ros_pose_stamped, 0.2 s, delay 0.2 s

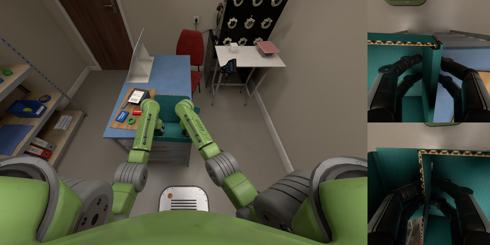R 485 -39 860, 2 -14 -99, 0 99 -14, 0, tips 18 -3 145, 18 9 145, -18 4 144, -18 -8 146. L 485 178 860, 1 5 -100, 4 100 5, 20, tips 19 17 147, 18 -19 147, -18 -20 148, -18 17 147. Base. Head 0 57. Camera 103 1 1572, 54 0 -84, 0 -100 0
right_pose: {position: {x: 0.4851, y: -0.0385, z: 0.8596}, orientation: {x: 0.000, y: 0.997, z: -0.071, w: 0.011}}
right_gripper: {position: 0.0000}
right_thumb: {thumb_x: 0.0176, thumb_y: -0.0032, thumb_z: 0.1451}
right_index: {index_x: 0.0184, index_y: 0.0088, index_z: 0.1453}
right_middle: {middle_x: -0.0184, middle_y: 0.0036, middle_z: 0.1442}
right_ring: {ring_x: -0.0184, ring_y: -0.0081, ring_z: 0.1460}
left_pose: {position: {x: 0.4849, y: 0.1782, z: 0.8598}, orientation: {x: 0.018, y: 0.999, z: 0.027, w: 0.003}}
left_gripper: {position: 0.0196}
left_thumb: {thumb_x: 0.0186, thumb_y: 0.0167, thumb_z: 0.1468}
left_index: {index_x: 0.0184, index_y: -0.0189, index_z: 0.1474}
left_middle: {middle_x: -0.0184, middle_y: -0.0195, middle_z: 0.1476}
left_ring: {ring_x: -0.0184, ring_y: 0.0168, ring_z: 0.1468}
base: {forward: 0.0000, left: 0.0000, turn_left: 0.000}
head: {pan: 0.002, tilt: 0.998}

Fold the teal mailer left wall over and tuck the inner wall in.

right_pose: {position: {x: 0.4851, y: -0.0385, z: 0.8587}, orientation: {x: -0.001, y: 0.997, z: -0.071, w: 0.010}}
right_thumb: {thumb_x: 0.0175, thumb_y: 0.0269, thumb_z: 0.1231}
right_index: {index_x: 0.0194, index_y: -0.0321, index_z: 0.1173}
right_middle: {middle_x: -0.0174, middle_y: -0.0372, middle_z: 0.1106}
right_ring: {ring_x: -0.0174, ring_y: 0.0368, ring_z: 0.1100}
left_pose: {position: {x: 0.4805, y: 0.1797, z: 0.8627}, orientation: {x: 0.026, y: 0.999, z: -0.041, w: 0.017}}
left_gripper: {position: 0.0000}
left_thumb: {thumb_x: 0.0186, thumb_y: 0.0003, thumb_z: 0.1397}
left_index: {index_x: 0.0184, index_y: 0.0062, index_z: 0.1361}
left_middle: {middle_x: -0.0184, middle_y: 0.0060, middle_z: 0.1364}
left_ring: {ring_x: -0.0184, ring_y: -0.0068, ring_z: 0.1367}
base: {forward: -0.0001, left: -0.0001, turn_left: 0.000}
